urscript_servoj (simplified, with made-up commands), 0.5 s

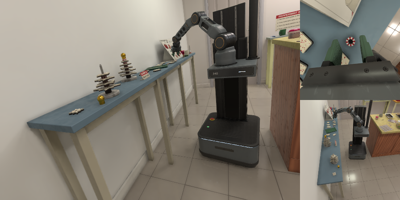R joints 117 40 75 -17 35 -151, -262 -562 934, -38 -38 -84, -71 70 0, 42. Torso joints 424. Base. Camera 1333 224 1042, -74 -60 -32, -56 80 -20
servoj([2.0434, 0.7067, 1.3023, -0.2883, 0.6078, -2.6387])
rq_move(141)
set_torso([0.424])
set_base([0.000, 0.000, 0.0000])

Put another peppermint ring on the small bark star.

servoj([2.0437, 0.7801, 1.2507, -0.2985, 0.5859, -2.6276])
set_base([0.000, 0.000, 0.0005])
